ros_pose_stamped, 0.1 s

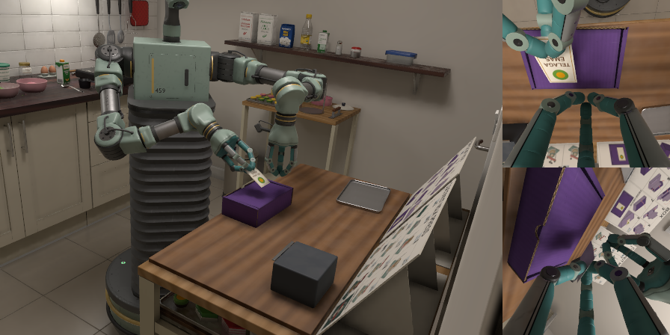R 523 205 968, 66 59 -47, 35 32 88, 0, tips 0 -8 146, 6 4 146, -6 4 147. L 555 293 969, 0 0 -100, -95 31 0, 6, tips 0 11 147, 10 -5 147, -9 -6 146. Base. Camera 1716 -111 1454, -90 24 -37, 23 97 8
right_pose: {position: {x: 0.5232, y: 0.2053, z: 0.9683}, orientation: {x: 0.350, y: 0.783, z: 0.469, w: 0.211}}
right_gripper: {position: 0.0000}
right_thumb: {thumb_x: 0.0000, thumb_y: -0.0084, thumb_z: 0.1463}
right_index: {index_x: 0.0061, index_y: 0.0040, index_z: 0.1463}
right_middle: {middle_x: -0.0059, middle_y: 0.0040, middle_z: 0.1466}
left_pose: {position: {x: 0.5549, y: 0.2931, z: 0.9690}, orientation: {x: 0.588, y: -0.809, z: 0.000, w: 0.002}}
left_gripper: {position: 0.0057}
left_thumb: {thumb_x: 0.0000, thumb_y: 0.0109, thumb_z: 0.1466}
left_index: {index_x: 0.0096, index_y: -0.0055, index_z: 0.1469}
left_middle: {middle_x: -0.0089, middle_y: -0.0056, middle_z: 0.1465}
base: {forward: 0.0000, left: 0.0000, turn_left: 0.000}

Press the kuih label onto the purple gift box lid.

right_pose: {position: {x: 0.5306, y: 0.2117, z: 0.9406}, orientation: {x: 0.350, y: 0.782, z: 0.467, w: 0.218}}
right_thumb: {thumb_x: 0.0000, thumb_y: -0.0021, thumb_z: 0.1430}
right_index: {index_x: -0.0025, index_y: -0.0014, index_z: 0.1411}
right_middle: {middle_x: 0.0025, middle_y: -0.0015, middle_z: 0.1415}
left_pose: {position: {x: 0.5711, y: 0.2606, z: 0.9430}, orientation: {x: 0.588, y: -0.809, z: 0.000, w: 0.001}}
left_gripper: {position: 0.0061}
left_thumb: {thumb_x: 0.0000, thumb_y: 0.0109, thumb_z: 0.1472}
left_index: {index_x: 0.0098, index_y: -0.0057, index_z: 0.1470}
left_middle: {middle_x: -0.0092, middle_y: -0.0058, middle_z: 0.1467}
base: {forward: 0.0001, left: -0.0001, turn_left: 0.000}
